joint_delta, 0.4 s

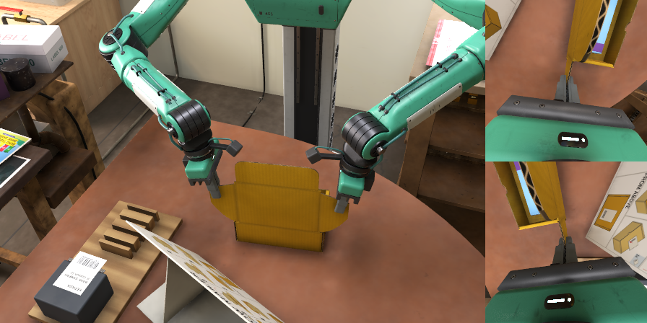R joints 67 23 -74 77 75 -84 -42, 668 -71 174, -1 18 -98, 100 6 0, 2. L joints 88 40 -107 87 96 -63 -42, 648 215 175, 1 -17 -98, -100 -6 0, 2. Torso joints 702. Base. Camera 1429 283 1011, -70 -26 -67, -29 96 -7

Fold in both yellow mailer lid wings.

R481516511557455502716498 L506517492555448521731498 B500500500
